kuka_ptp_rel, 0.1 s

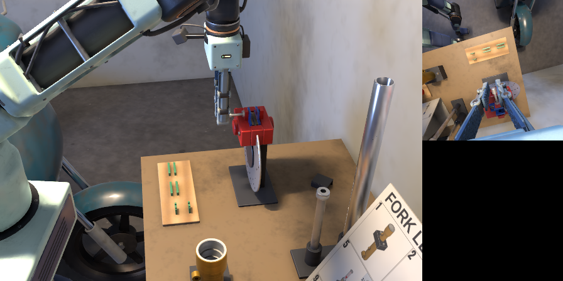R joints -92 -54 -111 102 -55 66 78, 399 -327 213, 0 0 -100, 98 20 0, 19. Torso joints 401. Base. Camera -498 -380 810, 80 7 -60, 8 -100 -1

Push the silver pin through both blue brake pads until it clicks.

PTP_REL {A1 0.08, A2 0.28, A3 0.11, A4 0.83, A5 0.00, A6 -0.38, A7 0.60}
